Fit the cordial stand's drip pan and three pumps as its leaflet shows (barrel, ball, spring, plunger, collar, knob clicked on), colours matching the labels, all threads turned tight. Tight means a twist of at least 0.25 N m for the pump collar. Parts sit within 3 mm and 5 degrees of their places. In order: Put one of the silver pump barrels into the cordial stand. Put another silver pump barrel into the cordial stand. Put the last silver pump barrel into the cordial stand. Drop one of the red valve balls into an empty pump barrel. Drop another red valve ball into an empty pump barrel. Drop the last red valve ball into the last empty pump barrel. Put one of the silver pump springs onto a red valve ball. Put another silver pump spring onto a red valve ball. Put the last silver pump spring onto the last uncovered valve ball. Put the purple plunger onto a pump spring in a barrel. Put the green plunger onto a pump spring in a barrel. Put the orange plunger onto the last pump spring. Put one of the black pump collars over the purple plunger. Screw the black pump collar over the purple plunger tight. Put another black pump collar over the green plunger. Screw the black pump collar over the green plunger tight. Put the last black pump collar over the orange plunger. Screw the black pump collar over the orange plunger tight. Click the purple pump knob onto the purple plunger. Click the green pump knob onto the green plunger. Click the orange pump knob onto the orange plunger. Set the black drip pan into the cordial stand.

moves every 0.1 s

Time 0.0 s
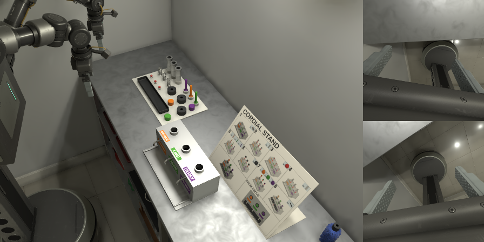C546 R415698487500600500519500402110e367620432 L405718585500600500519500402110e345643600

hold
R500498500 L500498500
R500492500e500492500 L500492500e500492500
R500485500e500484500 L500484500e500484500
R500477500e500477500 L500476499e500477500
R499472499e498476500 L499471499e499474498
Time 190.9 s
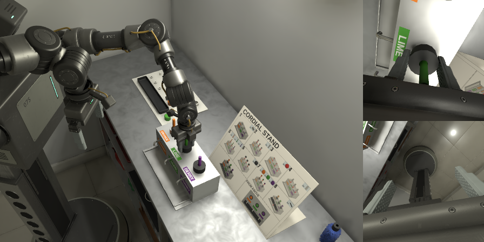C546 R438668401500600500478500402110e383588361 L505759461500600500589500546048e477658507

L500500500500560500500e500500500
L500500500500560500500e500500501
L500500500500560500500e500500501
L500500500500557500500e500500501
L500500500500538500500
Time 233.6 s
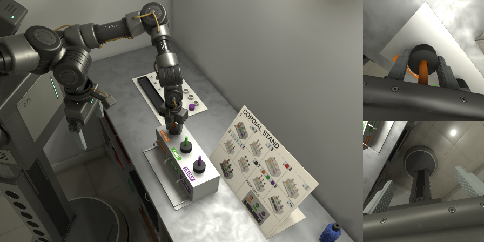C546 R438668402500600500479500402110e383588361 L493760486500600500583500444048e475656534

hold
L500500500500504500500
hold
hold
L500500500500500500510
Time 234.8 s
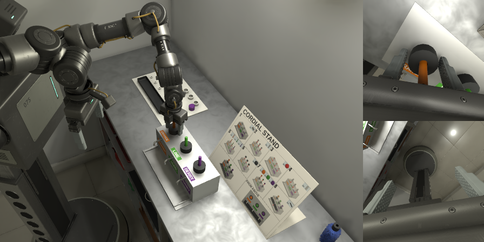C546 R438668401500600500479500402110e383588361 L493760486500600500583500444058e475656534

L500500500500442500500
L500500500500441500500
L500500500500440499500e500506506
L500500500500440499500
L500500500500440500500
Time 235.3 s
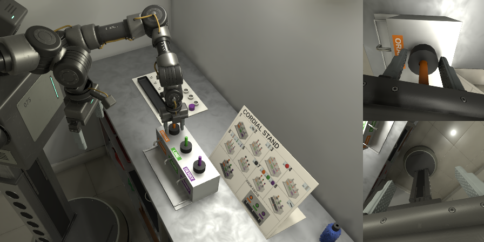C546 R438668402500600500479500402110e383588361 L493760486500600500593500538058e475660536

L500500500500440500500
L500500500500440500500
L500500500500441500500
L500500500500440500500e500506504
L499500500500441500500
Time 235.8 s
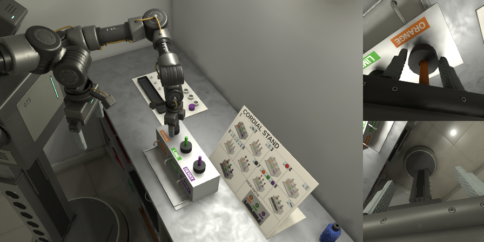C546 R438668402500600500479500402110e383588361 L493760486500600500520500598058e476665538

L499499500500440500500e500504501
L500499500500441500500e500499500
L500500500500440500500
L500500500500441500500e500501500
L500500500500440500500e500498499
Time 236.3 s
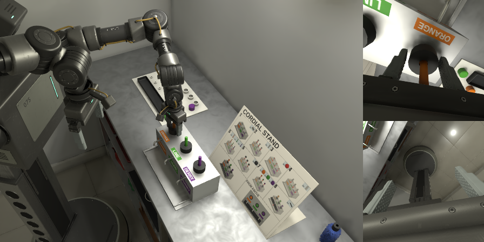C546 R438668402500600500479500402110e383588361 L493760486500600500430500571058e476667539

L500500500500441500500
L499500499500440500500e500500499
L499500500500440500500e500498500
L500500500500440500500e500495499
L500499500500440500500
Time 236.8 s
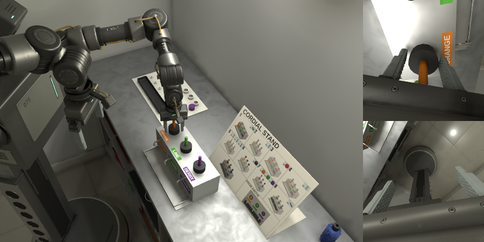C546 R438668402500600500478500402110e383588361 L493760486500600500402500482058e476665539

L500500500500440501500e500503502
L500500500500444500500e500497500
L500500500500462500500
L500500500500482500500
hold
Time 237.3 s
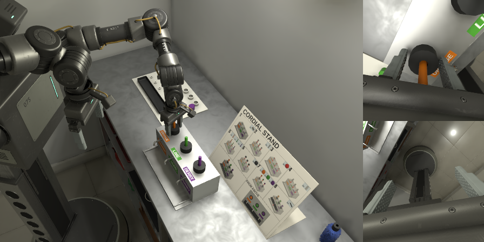C546 R438668402500600500478500402110e383588361 L493760486500600500432500427058e476665538

L500500500500500500477
hold
hold
L500499500500500500500
hold
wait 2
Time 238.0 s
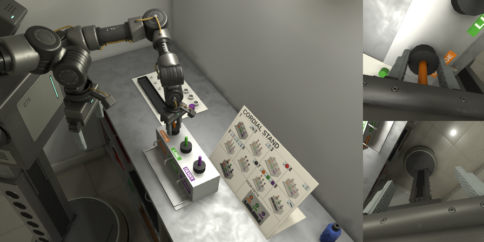C546 R438668401500600500479500402110e383588361 L493760486500600500432500427048e476665538

hold
L500500500500523500500
L500500500500546500500
L500500500500561500500e500490495
L500500501500563500500
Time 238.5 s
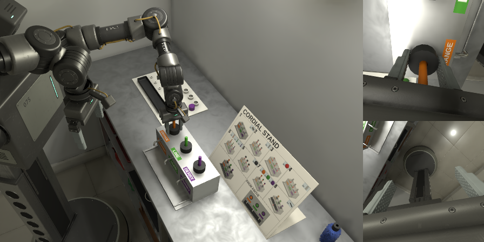C546 R438668402500600500478500402110e383588361 L493760486500600500403500476048e476664538

L500500501500564500500
L500500501500563500500e499488496
L500500501500563500500
L500500501500563500500
L500500501500564500500
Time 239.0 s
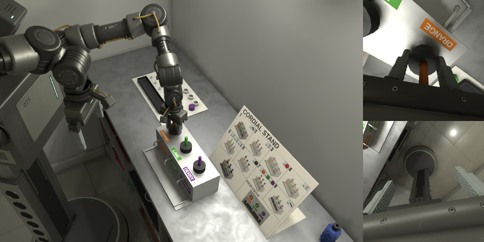C546 R438668401500600500479500402110e383588361 L492760486500600500430500571048e475659535

L501500500500563500500
L501500500500563500500e500497498
L501500500500564500500
L501500500500564500500e500500500
L501500500500563500500
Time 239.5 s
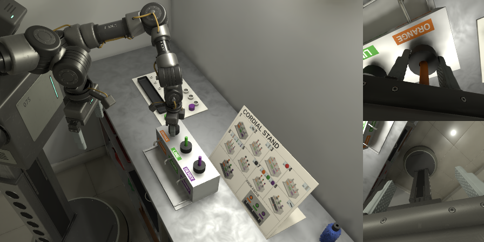C546 R438668402500600500479500402110e383588361 L492760486500600500525500597048e475657534

L501500500500563500500
L501500500500564500500e500501502
L501500500500564500500
L501500500500563500500e500501501
L500500500500563500500e500501502
